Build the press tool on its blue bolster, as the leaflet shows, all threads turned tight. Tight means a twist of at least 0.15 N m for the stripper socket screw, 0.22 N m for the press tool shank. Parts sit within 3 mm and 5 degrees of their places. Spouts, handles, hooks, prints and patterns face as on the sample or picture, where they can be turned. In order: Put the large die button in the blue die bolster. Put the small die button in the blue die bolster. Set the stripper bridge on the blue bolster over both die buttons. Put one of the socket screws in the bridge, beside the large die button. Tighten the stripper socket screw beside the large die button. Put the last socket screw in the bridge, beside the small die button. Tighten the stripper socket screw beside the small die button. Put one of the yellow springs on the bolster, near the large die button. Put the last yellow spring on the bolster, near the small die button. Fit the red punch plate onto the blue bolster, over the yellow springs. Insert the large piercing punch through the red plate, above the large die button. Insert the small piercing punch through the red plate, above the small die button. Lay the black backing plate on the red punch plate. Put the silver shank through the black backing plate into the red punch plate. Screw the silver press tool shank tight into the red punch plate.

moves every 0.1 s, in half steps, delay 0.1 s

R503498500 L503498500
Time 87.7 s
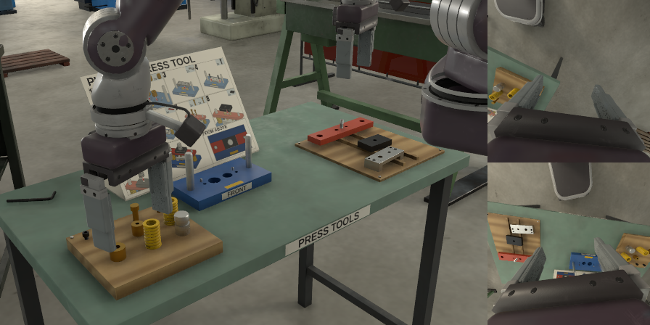C524 R556578527501600500446500416094e595463519 L465591403499600500446499416094e516487416

B504502497
B514507488
B527513476
R493502504 L493502504 B540519465
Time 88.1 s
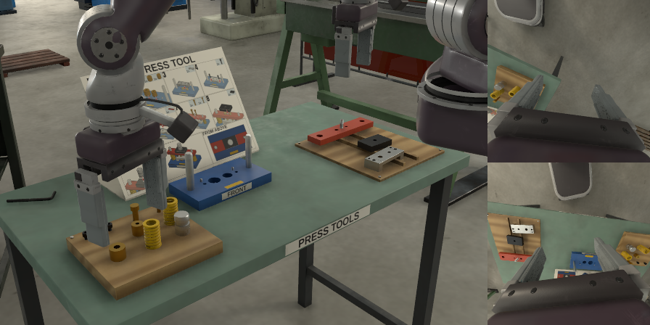C524 R554577529500600500443500418094e590463521 L458590408499600500443499418094e508488420

B549523458
B554524454
B554524453
B550523456
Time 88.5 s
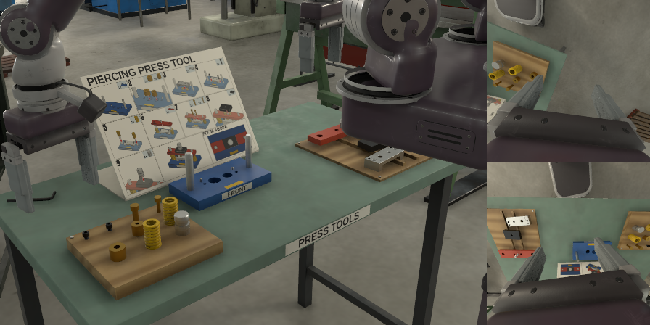C524 R537578542501600500432500426094e574463528 L426591434500600500433500426094e479488439

B542520463
B532515472
B517508484
hold
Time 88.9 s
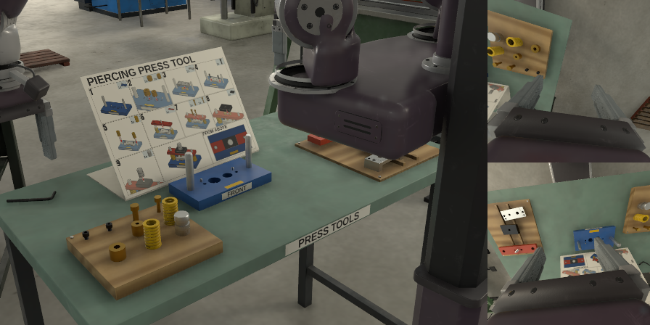C524 R528578551501600499426500433094e565462533 L409591454500600499426500432094e463487453

hold
hold
hold
hold
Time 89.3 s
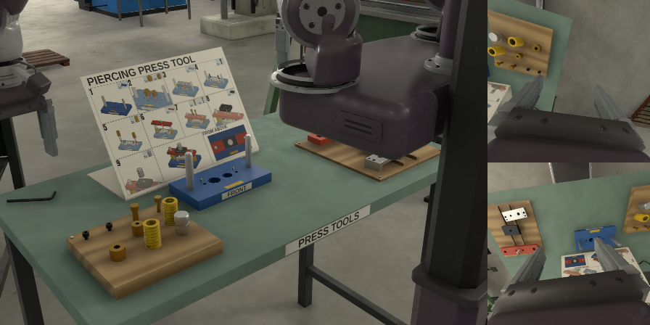C524 R531577550500600500426500433094e565463533 L411590452499600500426499432094e463487453

hold
hold
hold
hold
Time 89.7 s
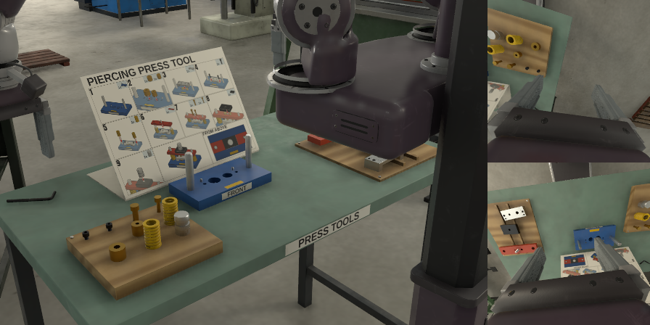C524 R529578550501600500426500433094e565463533 L410591453500600500426500432094e462487453

hold
R507506504500504500500 L509506505500498500500
R513514510500510500500 L517518510500496500460
R523524516500518500500 L534536518500492500460
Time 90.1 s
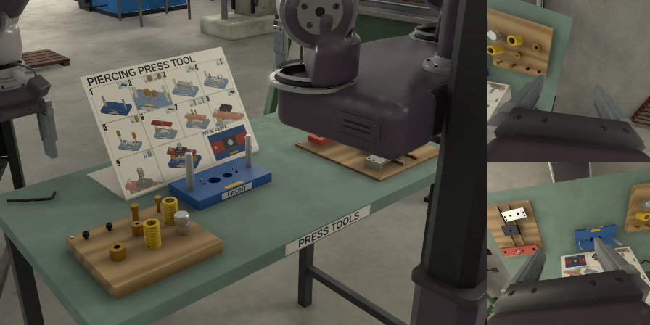C524 R531579551501600500424500435094e564463534 L411593454500600500427500431092e462488454

R535534524500526500464 L549550527500488500460
R545546530500532500500 L562562533500484500480
R549550532502536501500 L567568536500484500500
R551552531502538501500 L569574537500484500500
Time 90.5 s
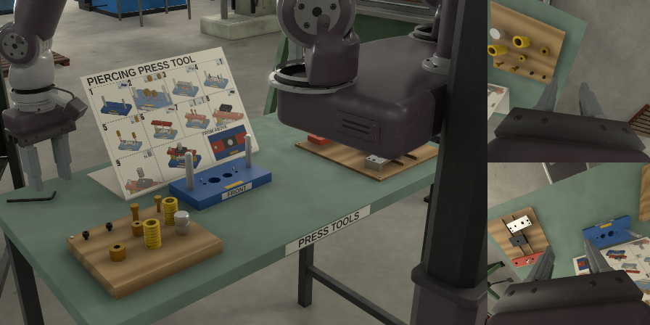C524 R539588557501600499411500454058e562467541 L423606461500600500435500424041e462491458

R551552531502538501500 L567576536500482500500
R551552528500538500500 L564578534500484500500
R551552528500536500500 L557580533502486501500
R553552528502536501500 L548578525502488501500
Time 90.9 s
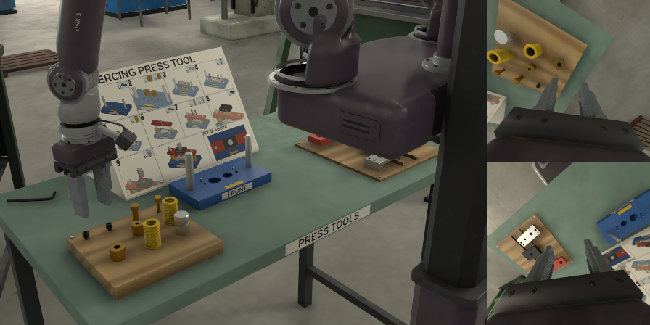C524 R549600563500600499402500480058e561475552 L436624468500600500445500417041e459501464

R554552526502538501500 L533572515500492500500
R555554524502538501500 L519554507500496500500
R555554524502538501500 L506534501
R556552523502538501500 L500514500
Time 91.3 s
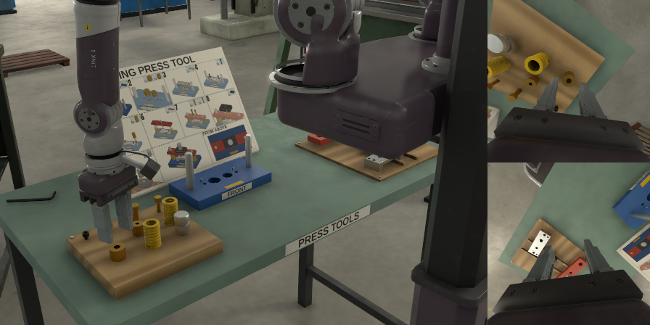C524 R560611569500600500400500508058e565485561 L440636471500600500448500415041e457511467

R556552520500538500500 L503502499
R557554518499536502500
R557554518501538503500
R557552518502538501500
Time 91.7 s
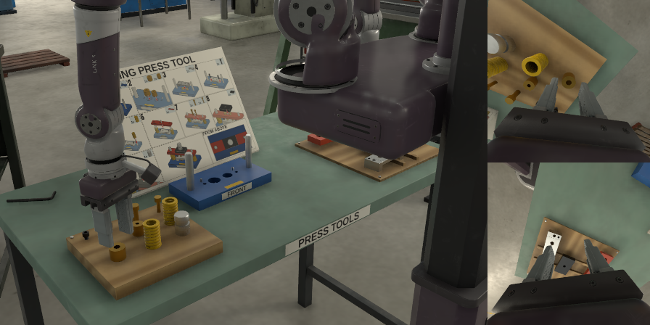C524 R571623573499600499406500535058e573496572 L440637471500600500448500415041e457512467

R556550520503538499500
R555552517501538498500
R554552514501536498500
R553548513503534499500
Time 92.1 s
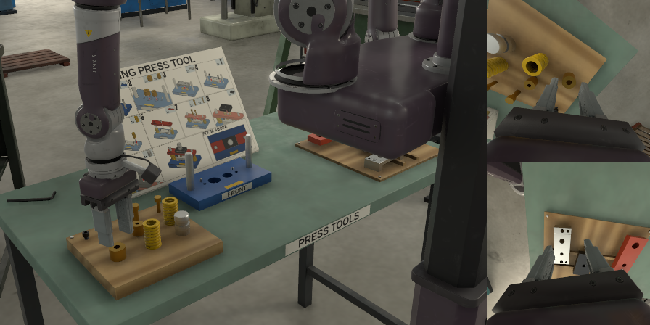C524 R583634577500600499420500560058e583507579 L440637471500600500448500415041e457512467

R548540510503530499500
R534528506500522500500
R521518504500514500500
Re514514401
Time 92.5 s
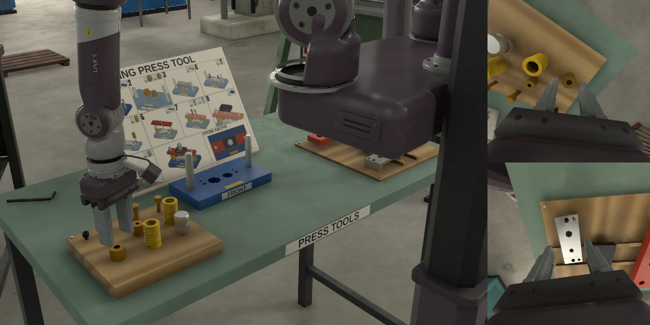C524 R590641578499600499431500572058e591514582 L440636471500600500448500415041e457512467

Re505506412
Re502502412
Re502504412
Re505504412
Re505504412
